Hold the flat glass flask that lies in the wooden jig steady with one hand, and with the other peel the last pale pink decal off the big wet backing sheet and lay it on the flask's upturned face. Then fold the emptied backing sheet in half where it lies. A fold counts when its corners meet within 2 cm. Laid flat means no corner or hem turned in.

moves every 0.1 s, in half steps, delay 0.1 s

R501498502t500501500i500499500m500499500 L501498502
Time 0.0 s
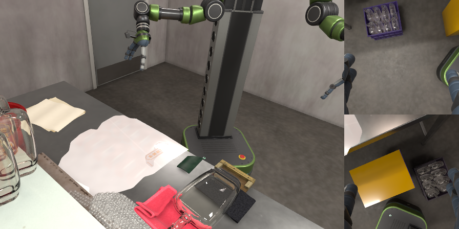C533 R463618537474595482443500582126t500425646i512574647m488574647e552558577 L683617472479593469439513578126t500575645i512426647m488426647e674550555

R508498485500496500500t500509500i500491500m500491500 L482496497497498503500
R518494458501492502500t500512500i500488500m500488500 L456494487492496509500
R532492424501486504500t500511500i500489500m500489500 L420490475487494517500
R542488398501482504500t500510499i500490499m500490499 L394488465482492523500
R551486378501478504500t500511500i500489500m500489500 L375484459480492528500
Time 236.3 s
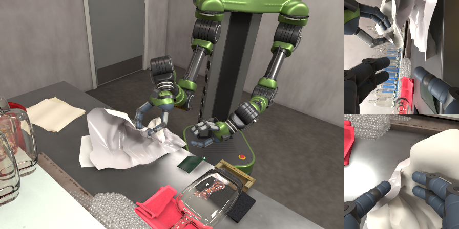C533 R487633426454569445415482549030t500476645i512523647m488523647e523653519 L533647436408501460501600500034t500526646i512475646m488475647e626649532

L460458500508502480500
L446474501507502483500
L439486501506500485500
L444490502505500488500
L459494503503500491500
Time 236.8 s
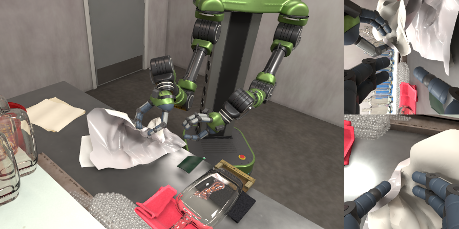C533 R487633426454570445415482549030t500476645i512523647m488523647e523654520 L524640436408514462513599505034t500526646i512475646m488475647e619639526

hold
hold
L501496502
hold
hold
hold
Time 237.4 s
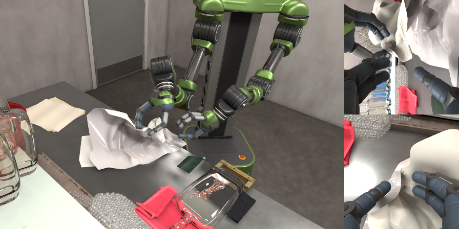C533 R487633426454570445415482549030t500476645i512523647m488523647e524654519 L520640436409517462516598506034t500526646i512475646m488475647e615634525

R501494502496502487500 L487504504500490500500t500498499m500501499
R500490500491504473500 L468510506500482500500t500494499i500503500m500505499
R498486501488506464500 L454516509502474499500t500499500i500501500m500501500
R496486501487506460500 L448516509502472499500t500495499i500504499m500504499
R496486499487506460500 L451514505501472497500t500500501i500502501m500501501
R497488499488504462500 L453510503499476498500t500496500i500502500m500502500
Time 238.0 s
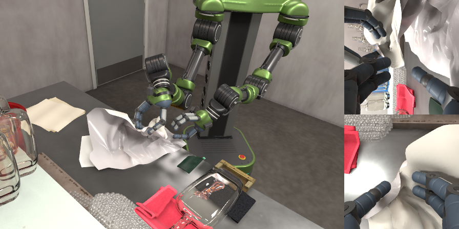C533 R487632426464573442415499552030t500476645i512523647m488523647e520653520 L514642436414518453516598509029t500523645i512477646m488477646e611634528

R500490500491504471500 L459504497499482498500t500502501i500500501m500500501
R501494502 L464498493
L469494489500496500500t500502500
L470492487
L472490484
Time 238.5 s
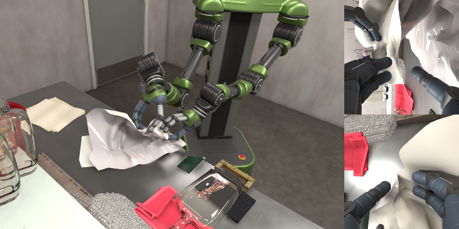C533 R487631425476576439418517554030t500476645i512523647m488523647e517652521 L505644435420519443516598511028t500523646i512478647m488478647e605628529

L472488486
L480492492
hold
hold
hold
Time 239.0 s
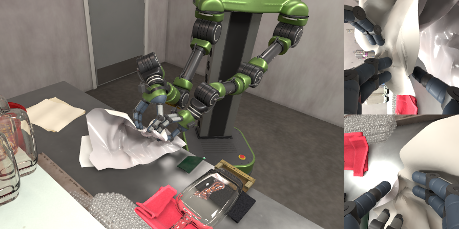C533 R487631425476575439418517554030t500476645i512523647m488523647e517652521 L500642432420519443515598511028t500523645i512478647m488478647e601618526

hold
hold
hold
L504496505
hold
hold
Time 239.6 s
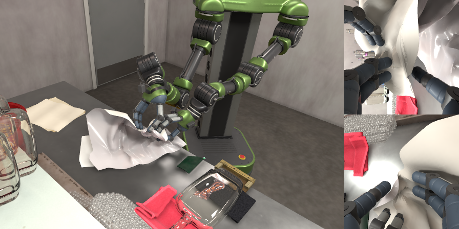C533 R487631425476575439418517554030t500476645i512523647m488523647e517652521 L500642432420519443516598511028t500523645i512478647m488478647e601618526

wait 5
Li500502500m500502500
L504498501t500495500i500506500m500506500
L506498498
L507498496i500506500m500506500
L507496496t500495500i500506500m500506500
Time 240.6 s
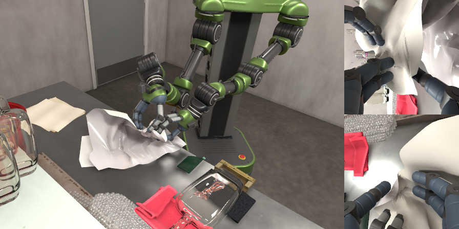C533 R487631425476575439418517554030t500476645i512523647m488523647e517652521 L500642432420519443516598511020t500520645i512482647m488482647e601618526

Lt500495500i500506500m500506500
Lt500495500i500506499m500506499
Lt500495500i500507499m500506499
Lt500495500i500507499m500506500
Lt500494499i500507499
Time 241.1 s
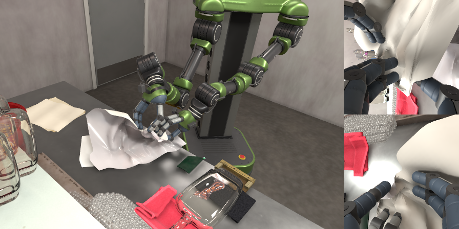C533 R487631425476575439418517554030t500476645i512523647m488523647e517652521 L501642431420519443516598511009t500515646i512487648m488490646e601617525

Lt500498499i500503498m500505500
Li500503498m500506500
hold
Lt500492497i500508497m500504498
Lt500486495i500512496m500506496
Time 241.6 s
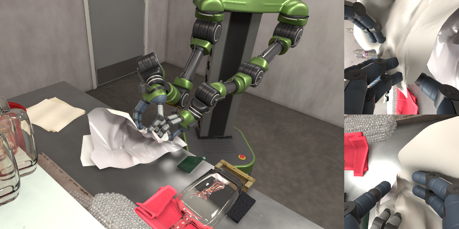C533 R487631425476575439418517554030t500476645i512523647m488523647e517652521 L501642431420519443516598511004t500514646i512487647m488497647e601617525

Lt500483492i500515494m500509494
Lt500485493
hold
hold
hold
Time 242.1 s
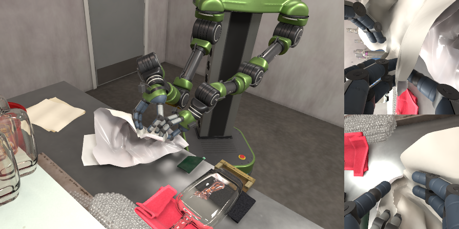C533 R487631425476575439418517554030t500476645i512523647m488523647e517652521 L501642431420519443516598511000t500509644i512492646m488499645e601617525

hold
hold
hold
hold
hold
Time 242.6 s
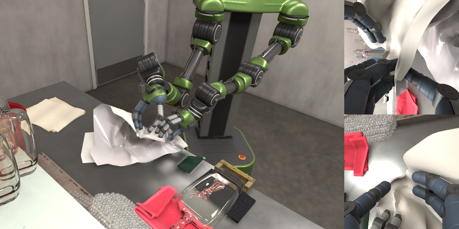C533 R487631425476575439418517554030t500476645i512523647m488523647e517652521 L501642431420519443516598511000t500508644i512494645m488498645e601617525

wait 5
R502502499 L510502505501500497500
R501508497 L517506507503500497500
R501512496 L524510509504500494500
R501514496 L526510510506500494500
R500512494 L525510511506500492500
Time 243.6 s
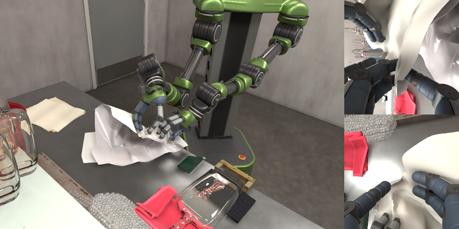C533 R487632425476575439418517554030t500476645i512523647m488523647e518653522 L503643431420521443517598512000t500508644i512495645m488498645e602619526

R502512493 L525510511506500492500
R502512493 L525510511504500492500
R503512495 L526510510504500492500
R501512496 L526510510504500492500
R501512496 L525510513506500492500
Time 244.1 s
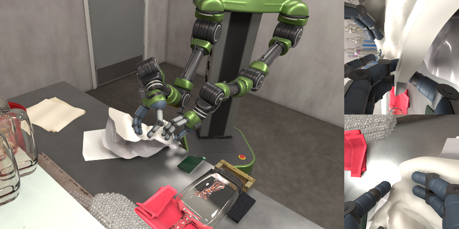C533 R487635423476576439418517554030t500476645i512523647m488523647e518653522 L507646433422527444522596516000t500508644i512495645m488498645e604624526

R501514496 L525510511506500492500
R501514496 L523508512506500494500
L517508507
hold
hold
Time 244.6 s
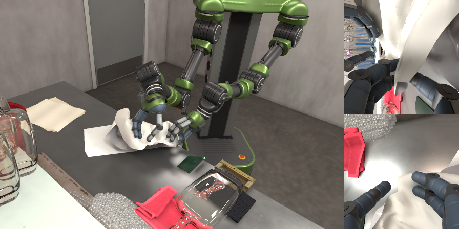C533 R487638422476576439418517554030t500476645i512523647m488523647e519654523 L512649435423533445527594520000t500508644i512495645m488498645e606627527

L503496503
L503496503
hold
Rm500501500
hold
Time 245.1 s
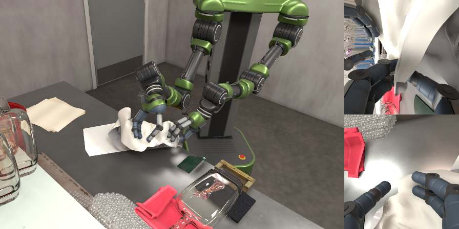C533 R487638422476575439418517554030t500476645i512523647m488523647e519654523 L512649435423534445527594520000t500508644i512495645m488498645e606627527

hold
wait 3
R499482498t500492500i500509500m500509500
R496466495t500490500i500510500m500510500
R489452493m500509500
R483450493m500507500
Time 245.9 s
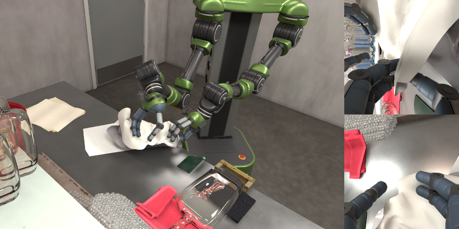C533 R486636421476575439418517554044t500468646i512530647m488529647e518653522 L512649435423534445527594520000t500508644i512495645m488498645e606627527

R472456497508506506500
R461462498516514511500m500501500
R450468502523520518500
R444474503525524519500
R439476507528524520500
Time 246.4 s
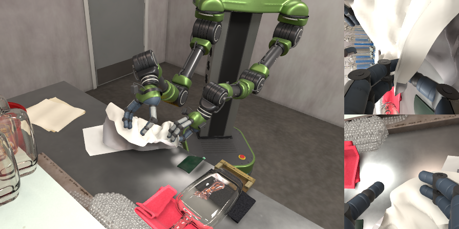C533 R479628420467579448421507561050t500466645i512533647m488534647e515646515 L512649435423534445527594520000t500508644i512495645m488498645e606627527

R437476508528524520500
R441478507527524519500
R447480507525522517500
R466486505
R483490506509508508500
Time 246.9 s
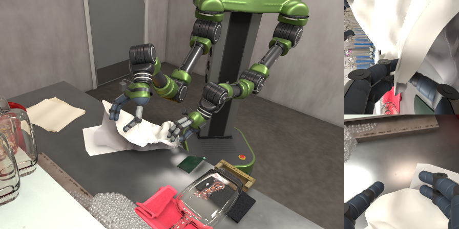C533 R466625422450581469432486572050t500466645i512533647m488534647e513636508 L512649435423534445527594520000t500508644i512495645m488498645e606627527

R495494504
hold
hold
hold
hold
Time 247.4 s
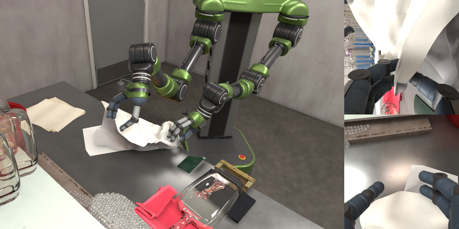C533 R465624422448581472434483573050t500466645i512533647m488534647e512634507 L512649435423534445527594520000t500508644i512495645m488498645e606627527

hold
hold
hold
hold
R475508502505506490500t500503500i500497500m500497500
R448518500510510480500t500512500i500488500m500488500
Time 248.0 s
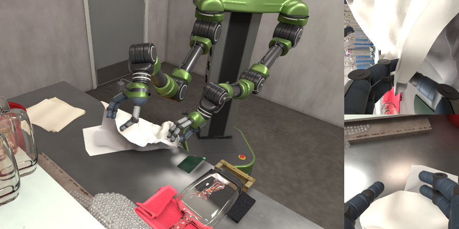C533 R465624422448581472434483573050t500466645i512533647m488534647e513634507 L512649435423534445527594520000t500508644i512495645m488498645e606627527

R418526499515516470500m500488500
R410532500516518465500t500504499i500497499m500497499
R415540509515516468500t500502500i500498500m500497500
R428550519513512470500t500503499i500497499m500497499
R444558529511508475500t500509498i500493499m500492499
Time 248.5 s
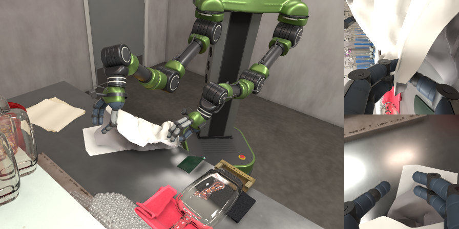C533 R449631422463592486439488578032t500475645i512524646m488524646e503622505 L512649435423534445527594520000t500508644i512495645m488498645e606627527

R457566537508504480500t500501500i500499500m500499500
R465568541507502483500t500504499i500497499m500497499
R470570543505502484500t500497502i500501501m500501501
R478564541506502485500t500498501i500501501m500501501
R487558538505502488500
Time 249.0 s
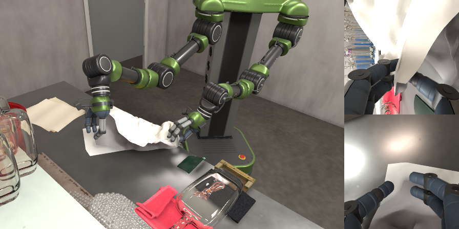C533 R441645429476597493440491579023t500480645i512520646m488520646e496620509 L512649435423534445527594520000t500508644i512495645m488498645e606627527

R498550532
R506544530501500496500
R511538528501500497500
R512534525501500497500
R511522520
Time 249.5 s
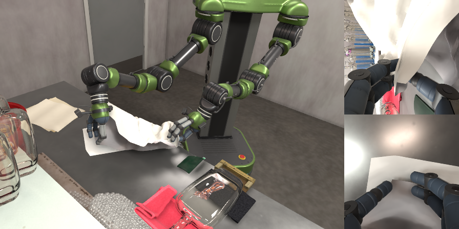C533 R441655435481598495440493580026t500478645i512521647m488521647e495626514 L512649435423534445527594520000t500508644i512495645m488498645e606627527

hold
R504502505
hold
hold
hold
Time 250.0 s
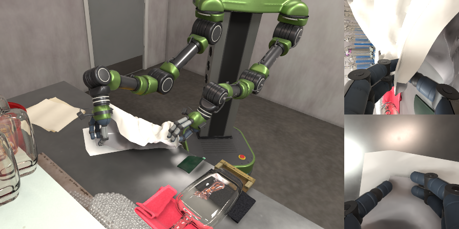C533 R442658437482598495440493580026t500478645i512521647m488521647e496629515 L512649435423534445527594520000t500508644i512495645m488498645e606627527

hold
R502500508
R500504513
R501508516
R499508515
R500508513
R501508508
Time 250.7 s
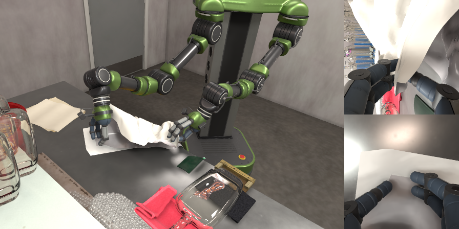C533 R442659439482598495440493580026t500478645i512521647m488521647e496631516 L512649435423534445527594520000t500508644i512495645m488498645e606627527

hold
R501508504
hold
R501508504t500500501
hold
hold
hold
Rt500499501
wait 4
R501508491501496502500
R504508480498492507500
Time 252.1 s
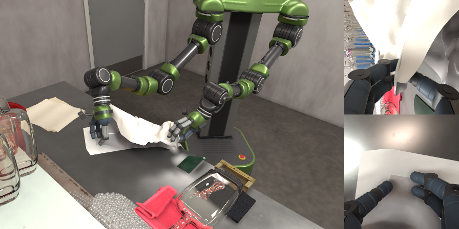C533 R441659439482598494440494580026t500478646i512521647m488521647e496632517 L512649435423534445527594520000t500508644i512495645m488498645e606627527

R504508467497488509500t500498501
R505506463497486511500t500496501
R506506460497486511500
R506506460495486512500t500494502
R507506462495486510500t500493502
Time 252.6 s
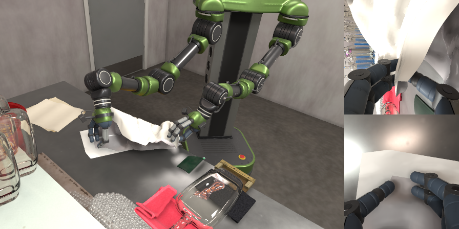C533 R442659433477597491435492575023t500481645i512521647m488521647e497629514 L512649435423534445527594520000t500508644i512495645m488498645e606627527

R507506462495486510500
R508506461495486510500t500492502
R510506461493486511500t500492502
R510506461493486511500t500492502
R510506461493486511500t500492502
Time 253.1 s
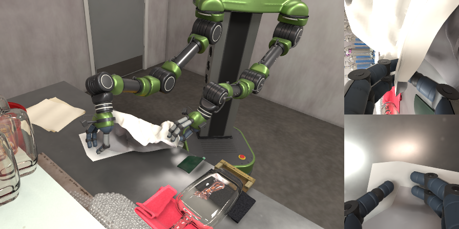C533 R443659425472595485428490569024t500480645i512521647m488521647e498626511 L512649435423534445527594520000t500508644i512495645m488498645e606627527

R510506461495486510500t500492502
R509506463495486510500t500492502
R508506474
R506508485497494505500
hold
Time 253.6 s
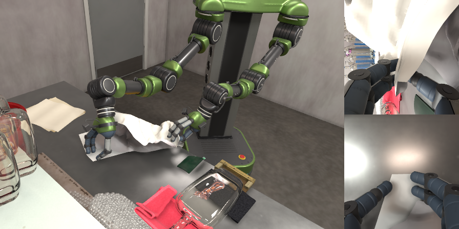C533 R444659418467592478423488563027t500477645i512521647m488521647e499624509 L512649435423534445527594520000t500508644i512495645m488498645e606627527

hold
R503508501
hold
Rt500494502
hold
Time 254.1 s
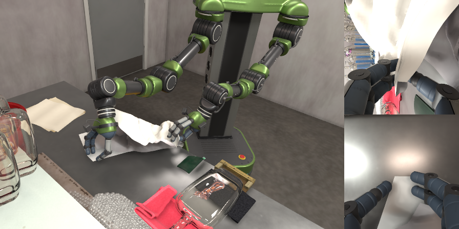C533 R444659417467591477422488562027t500477645i512521647m488521647e499624509 L512649435423534445527594520000t500508644i512495645m488498645e606627527

hold
hold
hold
Rt500495501
hold
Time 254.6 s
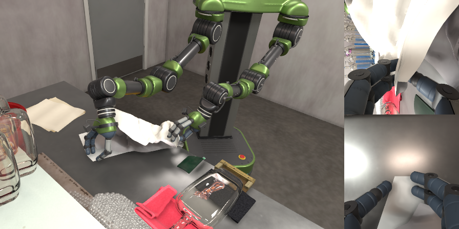C533 R444658417467591477422488562027t500477646i512521647m488521647e499624509 L512649435423534445527594520000t500508644i512495645m488498645e606627527

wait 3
Rt500495502
hold
hold
R503498501
R503490501t500496501
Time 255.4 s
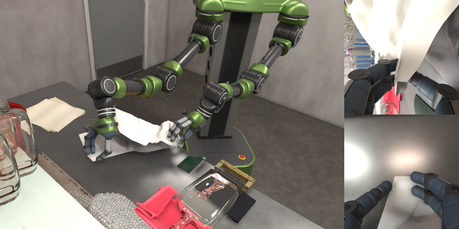C533 R444658417467591476422488562026t500477646i512521647m488521647e499624509 L512649435423534445527594520000t500508644i512495645m488498645e606627527

R501480502
R497472505502500499500 L501498502
R491468511503506497500t500501500 L497496497497496503500
R483472518504510492500t500503499 L489496491494492506500
R478480522505514490500t500504499 L482496485492488507500
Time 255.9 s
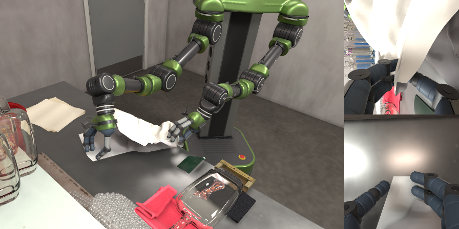C533 R443655417467592478423488563029t500474647i512521647m488521647e499622508 L512649434424533445527594520000t500508644i512495645m488498645e606627527

R473486526507516489500 L480498483492486509500
R473488526509518489500 L479498482492486509500
R475488525507516489500 L482498483492486509500
R481490519506512492500 L481496481490486509500
L484496484490486509500
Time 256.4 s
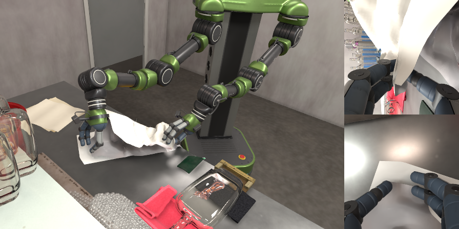C533 R438653422473595486430490570026t500478646i512521647m488521647e495615508 L507648430427525436519597516000t500508644i512495645m488498645e603624527

R498496507 L488496489
hold
hold
hold
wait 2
R513494489497500505500t500502500i500498500m500498500
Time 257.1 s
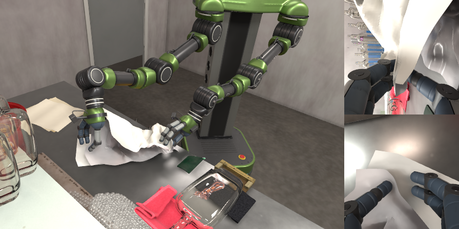C533 R437652423474596488431490572026t500478646i512521647m488521647e493614508 L505648428430521432515598514000t500508644i512495645m488498645e601620527

R524492475496500508500t500504499i500497499m500497499
R532492464495498512500t500508497i500494498m500494498
R534494462495498512500t500509497i500493498m500493498 L503498503
R532502469495498512500t500505498i500496499m500496499
R526512477495498510500t500501500
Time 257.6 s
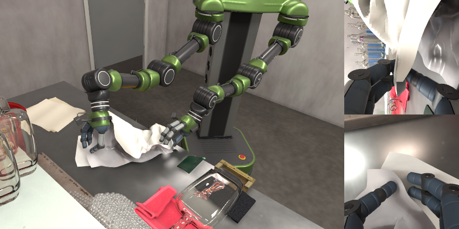C533 R441652417468594486431488571012t500486643i512515645m488515645e497615506 L505648427430521432515598514000t500508644i512495645m488498645e601620527

R518522486496500508500t500499501i500500501m500500501
R511524490496500506500t500498502i500501501m500501501
R507524496t500498501
R504524501
R503522501
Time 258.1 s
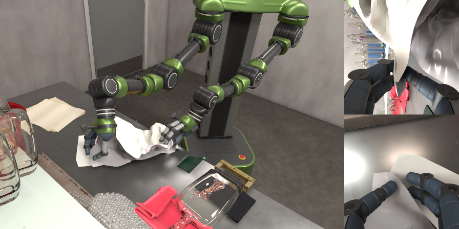C533 R444656414464592483431486571013t500485644i512515646m488515646e500619506 L505648428430521432515598514000t500508644i512495645m488498645e601620527

R503520501t500499501
R503514503
Ri500501501
hold
hold
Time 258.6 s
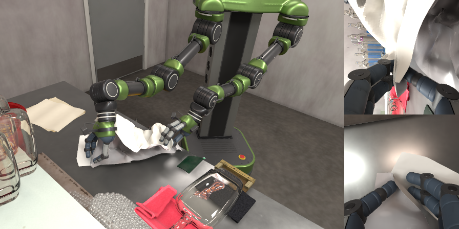C533 R444659414464592483431487572014t500485645i512516647m488515646e501621506 L505648428430521432515598514000t500508644i512495645m488498645e601620527

L508500512503500497500
L516502522505500496500
L520504529508502493500
L521504533508502491500
L521504533508502491500
L521506533508502491500
